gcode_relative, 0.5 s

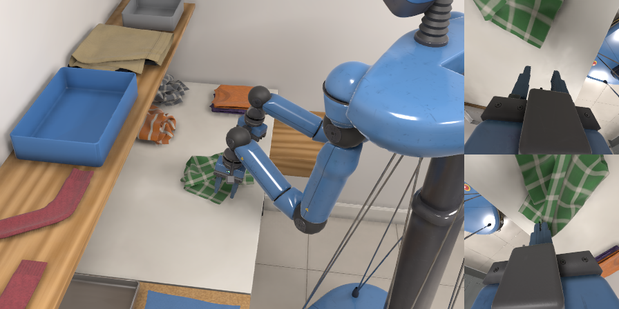R 564 74 883, 13 9 -99, 97 18 15, 3. L 473 254 854, 15 10 -98, -83 -54 -17, 44. Base. Camera -553 1180 2083, 58 -54 -62, -67 -74 2

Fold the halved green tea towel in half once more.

T1 G91 G1 X21.2 Y-20.1 Z22.5 A4.6 B-0.9 C-19.2 S0.0
T2 G91 G1 X8.0 Y-15.3 Z0.4 A-0.3 B1.1 C1.5 S44.2
